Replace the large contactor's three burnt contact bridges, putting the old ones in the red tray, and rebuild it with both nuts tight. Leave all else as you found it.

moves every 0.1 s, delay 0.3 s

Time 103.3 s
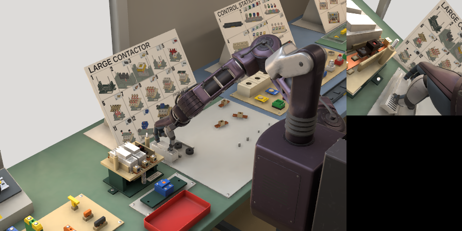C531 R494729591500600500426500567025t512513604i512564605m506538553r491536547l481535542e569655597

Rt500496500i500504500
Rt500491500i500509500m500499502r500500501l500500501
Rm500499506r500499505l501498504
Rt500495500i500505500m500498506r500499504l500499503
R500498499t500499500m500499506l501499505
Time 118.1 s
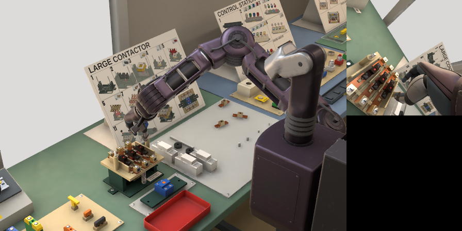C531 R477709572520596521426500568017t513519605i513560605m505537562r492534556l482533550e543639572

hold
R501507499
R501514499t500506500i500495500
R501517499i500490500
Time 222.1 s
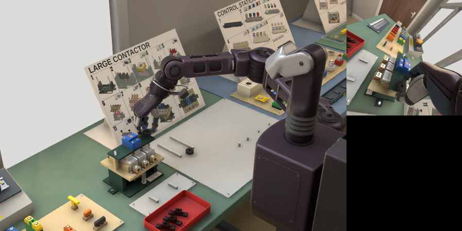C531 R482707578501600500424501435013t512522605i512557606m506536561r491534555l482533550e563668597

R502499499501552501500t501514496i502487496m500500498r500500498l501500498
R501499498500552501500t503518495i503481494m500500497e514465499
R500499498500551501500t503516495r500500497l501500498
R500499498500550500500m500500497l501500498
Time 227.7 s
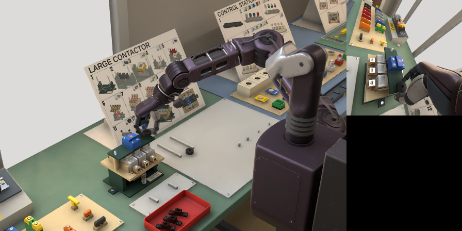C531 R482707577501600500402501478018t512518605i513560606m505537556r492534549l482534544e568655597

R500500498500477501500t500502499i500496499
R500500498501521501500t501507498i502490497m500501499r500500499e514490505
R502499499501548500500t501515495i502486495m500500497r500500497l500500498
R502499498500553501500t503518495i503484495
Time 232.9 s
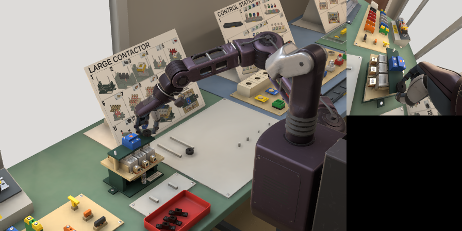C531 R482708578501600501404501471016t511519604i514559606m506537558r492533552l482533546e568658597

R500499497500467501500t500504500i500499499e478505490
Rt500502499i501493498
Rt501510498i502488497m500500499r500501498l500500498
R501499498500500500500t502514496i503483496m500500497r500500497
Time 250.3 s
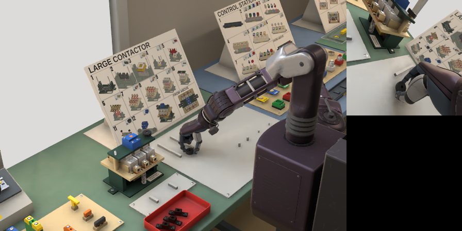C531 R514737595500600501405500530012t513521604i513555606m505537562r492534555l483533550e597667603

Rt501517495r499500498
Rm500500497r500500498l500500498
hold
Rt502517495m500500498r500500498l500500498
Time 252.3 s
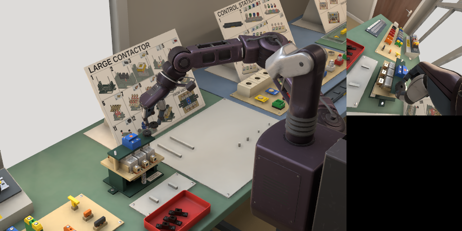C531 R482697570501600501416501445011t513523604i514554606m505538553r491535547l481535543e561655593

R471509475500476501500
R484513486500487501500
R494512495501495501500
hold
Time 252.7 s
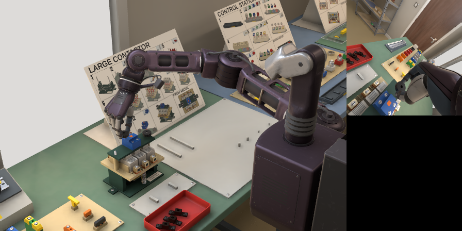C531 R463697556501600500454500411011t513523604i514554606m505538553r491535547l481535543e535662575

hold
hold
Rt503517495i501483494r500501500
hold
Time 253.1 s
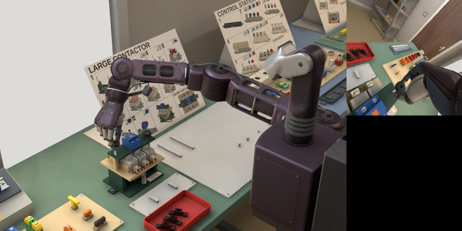C531 R461701554500600500461500408011t513523604i514554606m505538553r491535547l481535543e532664572

hold
hold
R500500499
R499501499
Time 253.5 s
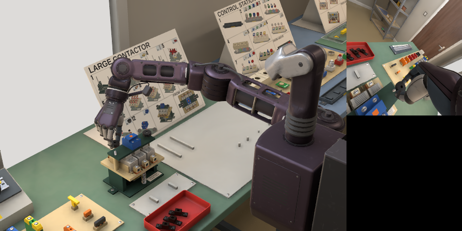C531 R461701554500600500460500408011t515523604i513554606m505538553r491536547l481535543e532664572

R499503498499500500500
R500504498t500516495
R500504499
R501505500
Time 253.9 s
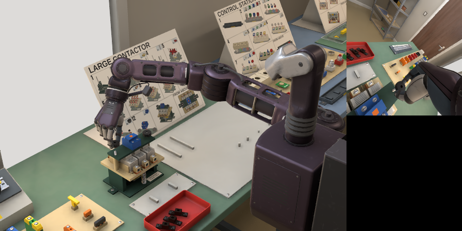C531 R460701554500600500460500408011t515523604i513554606m505538553r491536547l481535543e532664572

R501505499
R500505499
R500505498
R500505498t499516495
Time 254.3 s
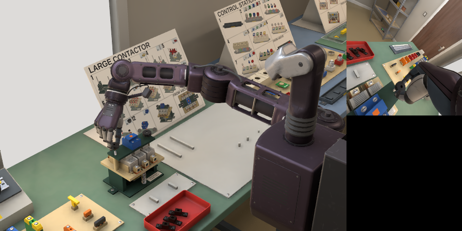C531 R460703554500600499460499408011t515523604i513554606m505538553r491536547l481535543e532666572

R501504499
R501504499
R500504499
R500502499
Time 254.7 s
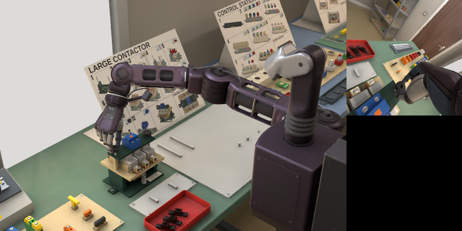C531 R460705554500600499460499408011t515523604i513554606m505538553r491536547l481535543e532667572

hold
hold
R499500500501521499500e517492518
R500500500501542499500
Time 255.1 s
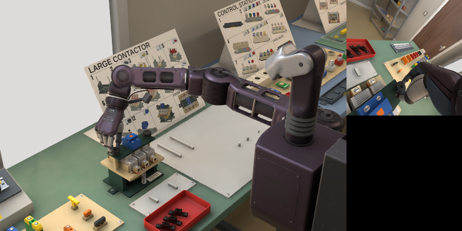C531 R460707554500600499460499408011t514523604i513554606m505538553r491536547l481535543e532668573

R501499500500554500500e534467529
R500500500500553501500
R500500499500553501500e515442491
R501500499500552501500
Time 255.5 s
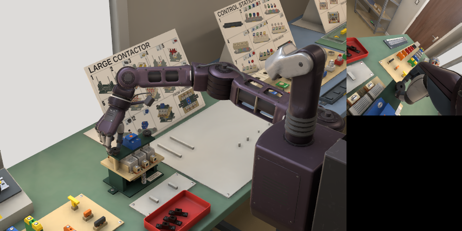C531 R460707554501600501431501428011t514522604i513553605m505538553r491536547l481535543e541661581

R501500499500552500500e495437451
R501500500500552500500e489454447
R501500500500553500500e486477458
R501500500500556500500e483500474
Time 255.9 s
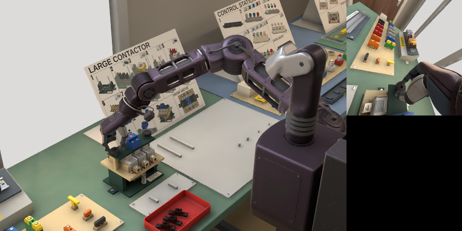C531 R460707554500600500400500491011t513522604i513553605m505538553r491536547l481535543e543638572

R501500500500559501500e478517484
R501500499500561501500e473530487
R501500499500558500500t501514496i502486495e471535484
R501501499500523499500t501506499i501494499e487526503
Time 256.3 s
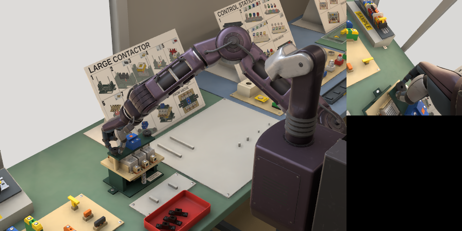C531 R461707555501600500420501560011t512522604i513553605m505538553r491536547l481535543e537635559

R501501498500478499500t501500500i500501500e509520535
R501500499499448500500t501497500i500503500
R501500500499440501500t501500500i500499500
R500500499499438501500t499498500i500501500
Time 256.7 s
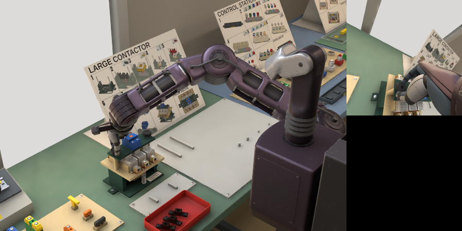C531 R461707554501600500461500592012t512522604i513554606m505538553r491536547l481535543e532645562

R500500498500439500500t499497500i500503500
R500500498500441501500t499497500i500503499
R500499498499444501500t500499500i500504500m500500501r500500501l500500501
R500499499499446501500t500501500i500502500m500499504r500498503l500498502
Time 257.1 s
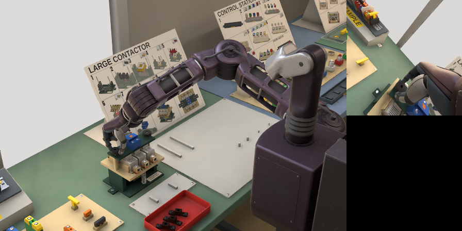C531 R461707555501600500407501536015t513520604i512557606m505538553r491536547l481535543e542651579

R499499499499447501500m500498506r500499503l501497503e492541502
R499500498500446501500t500505500i500493500m500499508r500498507l501498506
R500501498500446500500t500505500
R500500498500452500500i500493499e470506467
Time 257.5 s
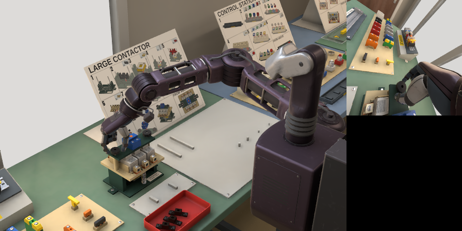C531 R461707555501600500408501461018t512518604i512560606m505537555r491535549l481534544e544665584

R500499498500486501500i500498499
R501499499501526501500t500505499i501491498
R502499501501549500500t501514497i502488497m500500498r500500498l500500498e529480528
R502499500500553500500t503517495i503483495m500500497l501500498
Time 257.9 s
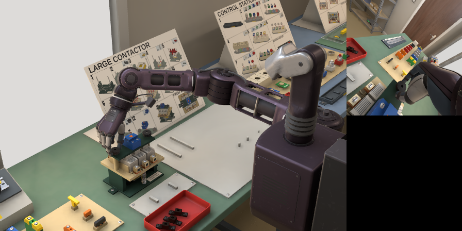C531 R460707554501600499452500412013t513521605i512556606m505537562r491534555l482533550e535670576

R501499498500552500500i503482494r500500497
R501499497500552501500m500500497l501501498
R501500497501552501500r500500498
R501500497501555500500m500500497r500500498l500500498
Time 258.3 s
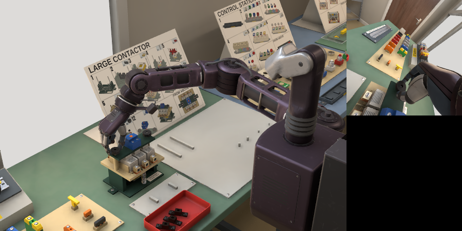C531 R460707555501600500414501450010t511523604i513555606m505537560r491534554l482533548e543664584

R500499497500558500500t505515496r500500498l500500498
R499499497501560500500
R499499498501562500500m500500498r500501498l500500498e469503463
R499500497501561500500e468501454
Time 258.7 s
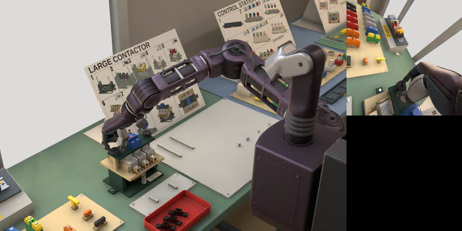C531 R461707555501600499404501529010t510523604i513554605m505537557r492534551l482533546e541648576

R499500497501550500500t505511497i502488497r500500499l500500499e475489448
R499499497502511500500t501504499i500497499m500500501r500499501l500500501e494491482
R499499497501468500500t500499500i500502500e515506530
R499500500500444501500t500496500i500502499
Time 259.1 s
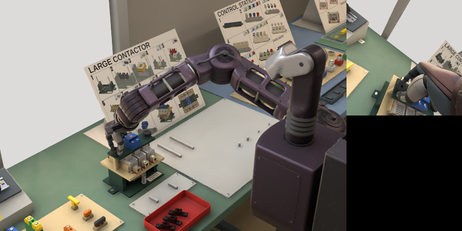C531 R461707555500600498457502590010t510523604i513554605m506537555r492534549l482533544e530646559

R499499500500439501500t501498500i501498499
R500499498500439501500t500497500i500501500
R500499498500439500500t500498500i500502500
R500499500500443501500i500502500
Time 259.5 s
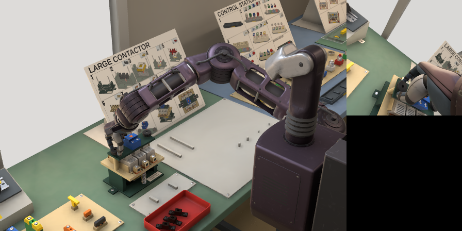C531 R461707554500600499425501566014t510520604i512557605m506537556r492533550l482533545e538649573

R500499501500445501500i500502500
R500499500499447501500t501500500m500500503r500500503l500500501
R499500499500447500500t502500500m500500505
R499500498500446500500t502505500i500495500m500500506r500500505l501499505
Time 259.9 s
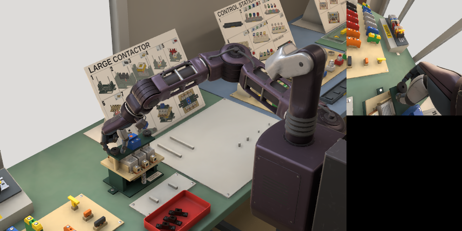C531 R461707554501600500400501491017t510519604i513559605m506537556r492533550l482533545e545659584

R500500498500445500500i500495500
R501500498500461501500i500495500e476506475
R500500498501499501500t500503500i500499500
R500499500502535500500t501504499i501495499
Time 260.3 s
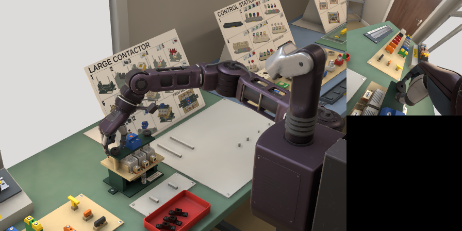C531 R460707554501600500432500427014t512521604i513558605m506537561r492533554l482533548e537671579

R501499500500551500500t501511498i502489497m500500498r500500498l500501498e529478526
R501500499500553501500t502516495i502483494m500500497l500500498
R501500498500552501500r500500497l501500498
R501500498500551501500t503516495i503483494m500500497l501500498
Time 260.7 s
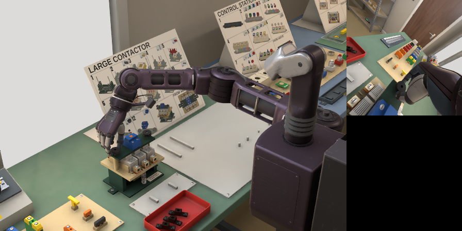C531 R460707554501600501433501426012t512522604i513556605m506537562r492533555l482532550e539669580

R500500498500552500500t503515496r500500498
R500499498500557500500i503484495m500500497r500500498l500500498
R500500498500559500500t504515496r500500498l500500498
R500499498501561500500
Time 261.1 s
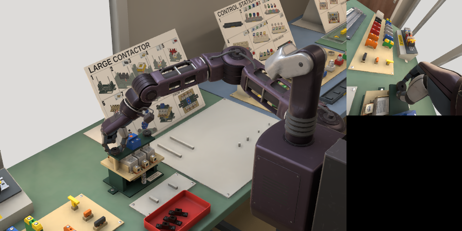C531 R461707554500600500400500497010t511524604i513555605m506537558r492533553l483533547e544652581

R499500498501561500500m500500498r500500498l500500498e469505462
R500501498501561499500e468498449
R500500498501540499500t503509498i501491498m500500499e480489456
R499499497501496500500t501501500i500499500m500500501r500500501l500500501e501495498
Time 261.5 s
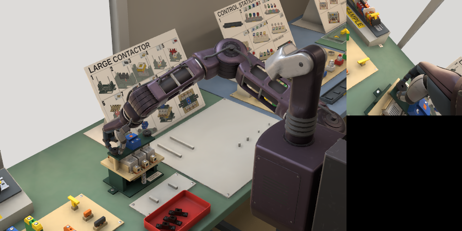C531 R461707555500600499429501570010t511523604i514554605m506537556r492533550l483533545e535648568

R499500498500459500500t500498500i500502500e519509539
R500500500499442500500t501496500i501503500
R501499500500439500500t500499500i500499500
R501499499500440500500t499499500i500501500
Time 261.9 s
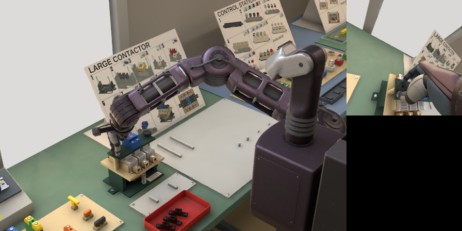C531 R460707554500600500452500588011t510523604i513556606m506537555r492533550l482533544e533647565

R501499499500441501500t500499500m500500501r500500501l500500501e521520531
R500500500500444501500i500502500m500500502
R499499500499446501500r500500501
R499499499499447500500e495542506
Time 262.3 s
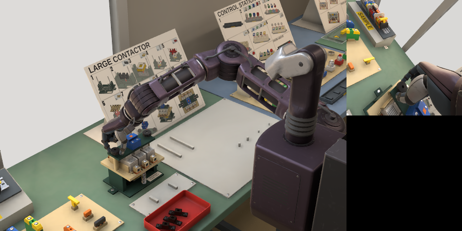C531 R461707554501600500406501533015t511520604i514557606m506537556r492533550l482533545e542651578

R499500499500447500500t502504500i499496499m499500505r500501504l500500504
R500501499500446500500t502505500i499494499
R500501498500445500500i499495500m500500504e468511466
R501500497500457501500t501500500i500499500
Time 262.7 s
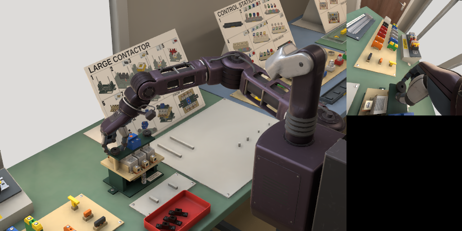C531 R461707554501600500413500451017t511519604i514559606m506537558r492533552l482533546e542668584

R501498498500478501500t500505499i501492498m500500499
Rt500513497i502488496m500500497r500500497l501500498
R500499500501500500500t501515496i502488496
Rt500508498i501493498m500500497
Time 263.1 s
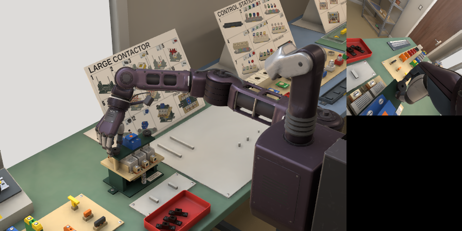C531 R460707554500600499459499409013t513521605i513556606m505537562r492534555l482533550e532671573

R500499499501505501500t501505499i501494499m500500497r500500498l500500498e506494507
R500499500501523500500r500500498
R500499500501542500500m500500497r500500498l500500498e531482532
R501500500500553500500t500507498r500500498l500500498
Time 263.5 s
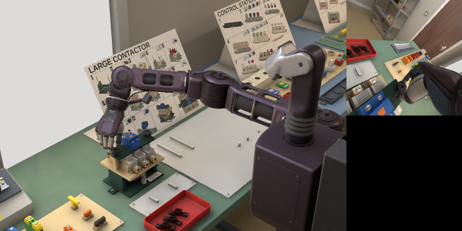C531 R461707554500600499461500408011t513523604i513555605m505537559r492534553l483533548e532671573

R501500499499554501500t500509498i501492498m500500498r500500498
R500500499499552501500t500510497i501490496m500500498l500501498e514454499
R500499499500550501500t501512497i501488496r499501498
R500499499500550500500t502514496i502487496m500501498e496456475
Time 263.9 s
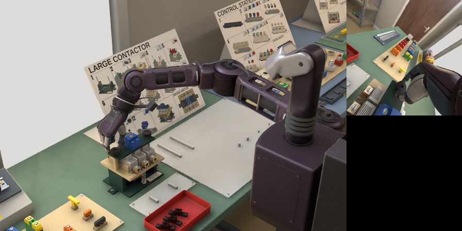C531 R461707554501600500418501443012t513522604i513555605m505537556r492534550l482533545e544661583

R500500499500553500500t501512497i501489497l500501499e489475475
R500500499500557500500t501506499i500495499r500501499
R500499499500559500500t501507498i500493498
R499499499500561500500t501506499i501495499r500501499e472509469
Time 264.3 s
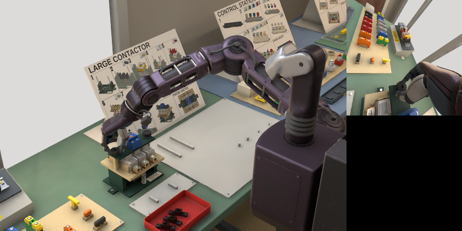C531 R461707554500600500400500500011t513523604i513555605m505537554r492535548l482534544e544646578

R500500499500560500500r500501500
R501501499500553500500t501505499i500496499e474508460
R501500498500515500500t501502500i500499500r500500501e492501487
R500499498500471500500t501500500i500502500r500499500e513508529
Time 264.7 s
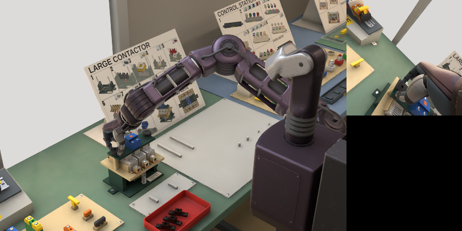C531 R461707554501600500431500572012t513522604i513555605m505538553r492535547l482535543e536643566

R501499500499446500500t501497500i500503500
R501499501500440501500t500499500i500499500
R501499499500439501500t500498500i500501500
R500499498499440500500
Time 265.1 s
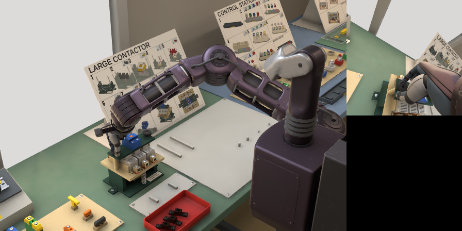C531 R460707554501600500442501581014t513521605i513556605m505538553r492535548l482535543e535648568

R500499498499442500500
R500499499499445501500
R499499499499447501500i500501500m500499503r500500502l500500501
R499499499500447501500
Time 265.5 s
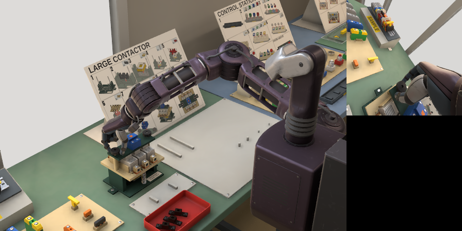C531 R461707554501600500402501522016t513519605i513558605m505538553r492535547l482535543e543652580

R500500499500446501500t499506500i500496500m500499509r500499508l501498507
R500501499500445500500
R500500498500459500500i500496500
R500500497500499501500t500503500i500499500e501498501
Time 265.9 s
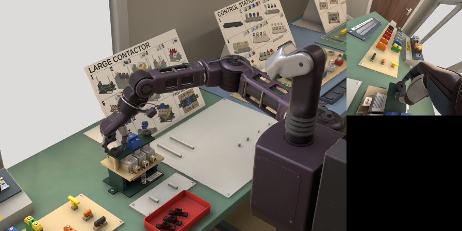C531 R460707554501600500413501450017t513519605i513558605m505537555r492535549l482535544e543666584

R501499499501536501500t501507498i501494498r500500499e525486525
R503499500501552500500t502514496i502489497m500500498r500500497l500500498
R502500498500553500500t503517495i502484495m500500497
R500499497500553500500i503483495
